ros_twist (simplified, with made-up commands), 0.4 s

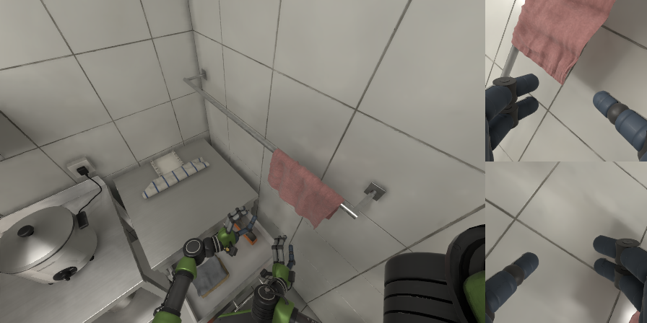R 356 -217 412, 91 -41 -8, 32 55 77, 50, tips 0 -34 146, 12 33 147, -12 33 147. L 448 -81 505, 41 -75 52, -10 -60 -79, 50, tips 0 34 146, 12 -33 147, -12 -33 147. Base. Head -8 48. Camera 109 -11 1195, 66 -9 -74, -14 -99 0

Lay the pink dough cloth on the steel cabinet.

right_twist: {linear: {x: -0.035, y: -0.052, z: 0.101}, angular: {x: -0.16, y: -0.61, z: 0.11}}
right_gripper: {position: 0.050}
right_thumb: {thumb_x: 0.000, thumb_y: 0.000, thumb_z: 0.000}
right_index: {index_x: 0.000, index_y: 0.000, index_z: 0.000}
right_middle: {middle_x: 0.000, middle_y: 0.000, middle_z: 0.000}
left_twist: {linear: {x: 0.055, y: -0.043, z: 0.036}, angular: {x: -0.17, y: -0.40, z: 0.18}}
left_gripper: {position: 0.050}
left_thumb: {thumb_x: 0.000, thumb_y: 0.000, thumb_z: 0.000}
left_index: {index_x: 0.000, index_y: 0.000, index_z: 0.000}
left_middle: {middle_x: 0.000, middle_y: 0.000, middle_z: 0.000}
cmd_vel: {linear: {x: 0.000, y: 0.000}, angular: {z: 0.000}}
head: {pan: 0.00, tilt: 0.00}
